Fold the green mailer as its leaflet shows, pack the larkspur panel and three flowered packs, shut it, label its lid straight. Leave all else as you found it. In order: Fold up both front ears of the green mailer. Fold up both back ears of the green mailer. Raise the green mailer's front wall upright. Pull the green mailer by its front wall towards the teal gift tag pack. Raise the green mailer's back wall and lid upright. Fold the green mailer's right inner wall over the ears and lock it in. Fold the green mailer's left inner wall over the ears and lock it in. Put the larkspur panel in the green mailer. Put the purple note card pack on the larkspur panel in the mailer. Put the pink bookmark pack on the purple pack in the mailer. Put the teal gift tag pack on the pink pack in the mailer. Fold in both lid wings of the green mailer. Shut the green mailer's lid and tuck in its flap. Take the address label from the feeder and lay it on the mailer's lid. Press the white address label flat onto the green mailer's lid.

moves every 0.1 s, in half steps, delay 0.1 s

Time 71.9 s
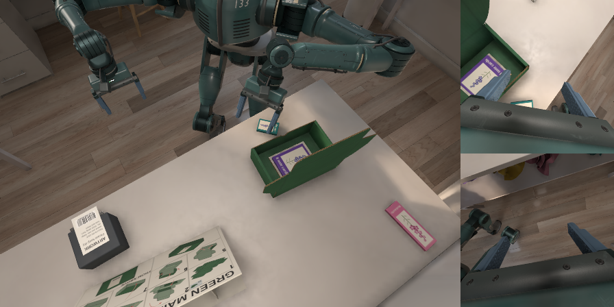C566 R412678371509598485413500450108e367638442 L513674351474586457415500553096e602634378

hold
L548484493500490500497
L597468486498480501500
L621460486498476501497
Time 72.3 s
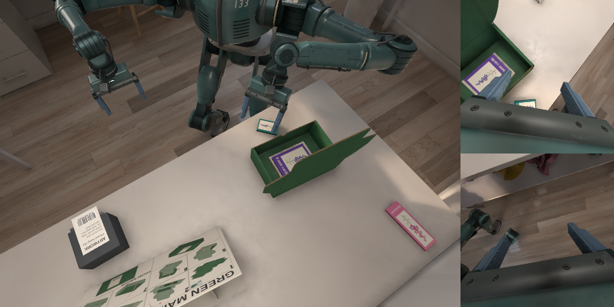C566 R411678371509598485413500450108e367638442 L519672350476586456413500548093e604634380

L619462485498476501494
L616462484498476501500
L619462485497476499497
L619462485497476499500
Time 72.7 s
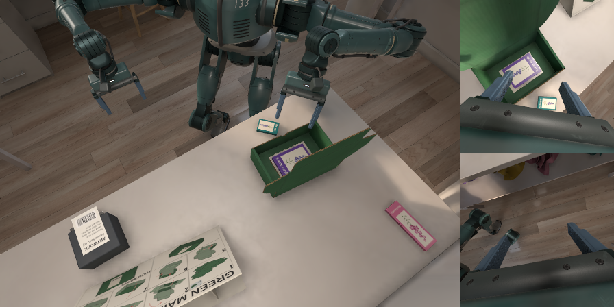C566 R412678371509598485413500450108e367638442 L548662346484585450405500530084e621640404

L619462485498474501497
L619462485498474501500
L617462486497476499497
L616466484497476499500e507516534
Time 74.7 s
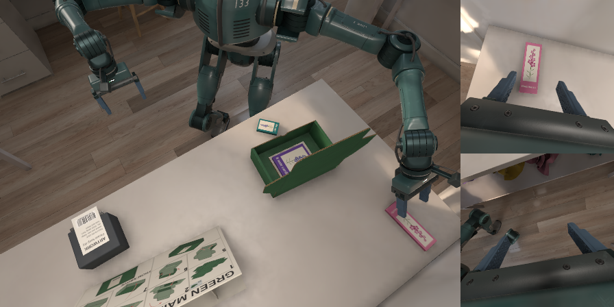C566 R412678371508598485413500450108e367638442 L626692287533581451416501445075e612643389

L506518480497494499500
hold
hold
hold
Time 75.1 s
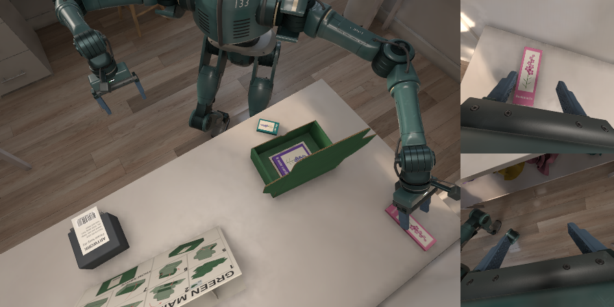C566 R412678371508598485413500450108e367638442 L627694285534580451418500443075e610644386

hold
L516530497
L532556494500498500500e490510483
L532564494
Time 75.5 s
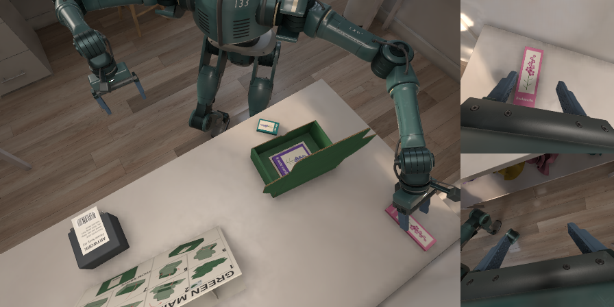C566 R412678371509598485413500450108e367638442 L629698284534580452418501443075e610644386

L522552494
L513544499
L504534498
L499520498
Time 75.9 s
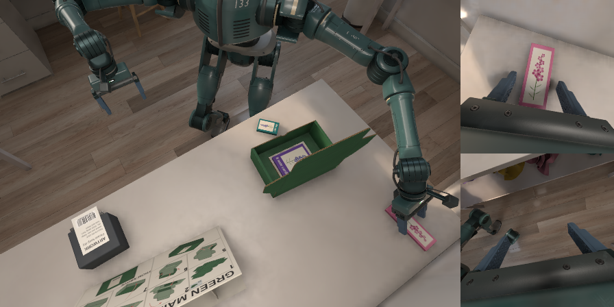C566 R412678371508598485413500450108e367638442 L633709283535580452418500442075e607648383

hold
hold
L501500502500500500468
hold
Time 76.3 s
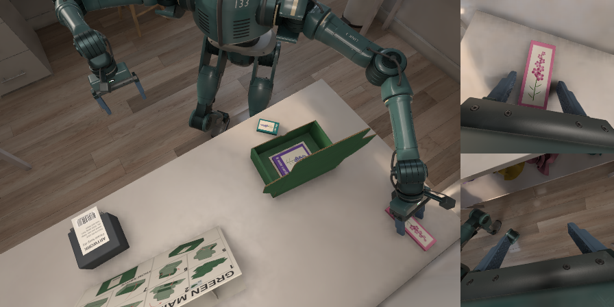C566 R412678371508598485413500450108e367638442 L633710283535580452418501442070e607648382

hold
hold
hold
hold
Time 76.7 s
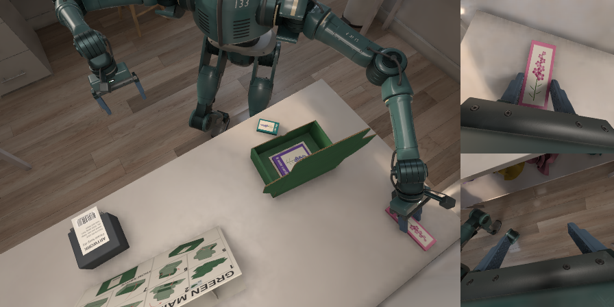C566 R412678371508598485413500450108e367638442 L633710283535580452418500442049e607648383

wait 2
L499466503500500500490
L496434511500504500500
L490432540500514500500
L481454568500526500500
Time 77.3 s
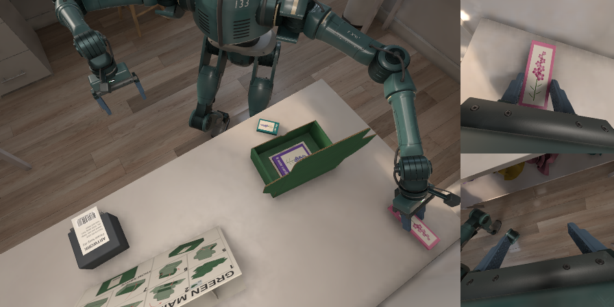C566 R412678371509598485413500450108e367638442 L633701285534580451417500444048e612645388

L475470593500534500500
L468478607501540502500
L466482613501542502500
L465484615503542501500
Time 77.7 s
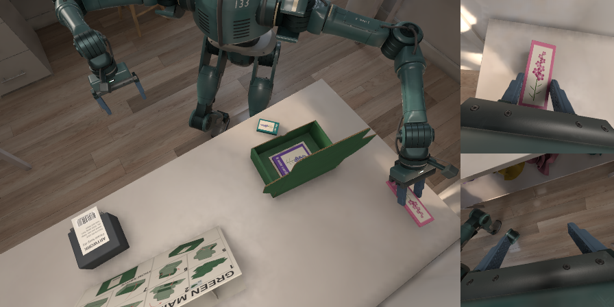C566 R412678371509598485413500450108e367638442 L627695305520580444406500466048e624644414

L465482615502544499500e520506625
L465482615500544500500e510516621
L463484616501544502500
L463484616501542502500
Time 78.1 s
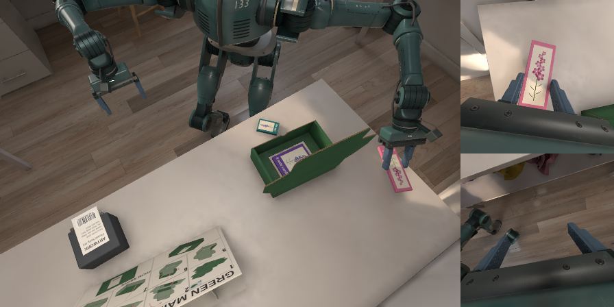C566 R412678371509598485413500450108e367638442 L621691326506580440400501492048e627645433

L464482618503542501500
L463482616503544501500e474518607
L460484604501544502500
L453486590501542502500
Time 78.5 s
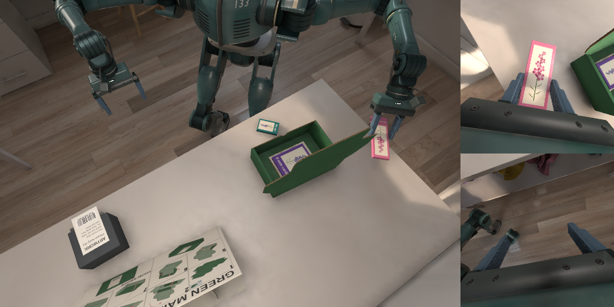C566 R412678371509598485413500450108e367637442 L612687353485581443404501526048e622649462

L443488564500540500500
L431490536500538500500e493508514
L418496505502538499500e510504480
L410500477503536501500e523500445
